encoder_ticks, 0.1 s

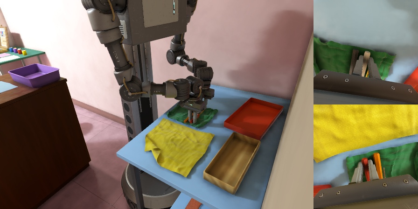R joints 3 -5 -48 86 -31 -92 -19, 282 49 23, 0 0 -100, -99 -15 0, 16. L joints -23 4 -10 113 -26 -90 -45, 243 197 24, 0 0 -100, 99 16 0, 16. Torso joints 919. Base. Camera 817 -660 623, -66 57 -49, 68 73 -7
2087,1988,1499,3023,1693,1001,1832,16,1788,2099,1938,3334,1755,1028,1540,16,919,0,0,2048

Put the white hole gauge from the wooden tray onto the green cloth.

2091,1990,1493,3012,1695,1011,1835,31,1791,2105,1931,3326,1757,1035,1547,31,919,0,0,2048
